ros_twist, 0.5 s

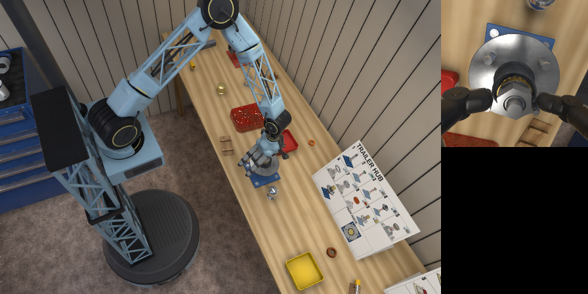R 617 -183 991, 0 0 -100, -100 -9 0, 48, tips 0 -37 158, 30 124 157, 0 35 160, -30 123 158. Base. Camera 73 -709 2212, 26 46 -85, 89 -45 3

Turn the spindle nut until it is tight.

twist: {linear: {x: 0.001, y: 0.001, z: 0.000}, angular: {x: 0.00, y: 0.01, z: 1.86}}
gripper: {position: 0.048}
thumb: {thumb_x: 0.000, thumb_y: 0.000, thumb_z: 0.000}
index: {index_x: 0.000, index_y: 0.000, index_z: 0.000}
middle: {middle_x: 0.000, middle_y: 0.000, middle_z: 0.000}
ring: {ring_x: 0.000, ring_y: 0.000, ring_z: 0.000}
cmd_vel: {linear: {x: 0.000, y: 0.000}, angular: {z: 0.000}}
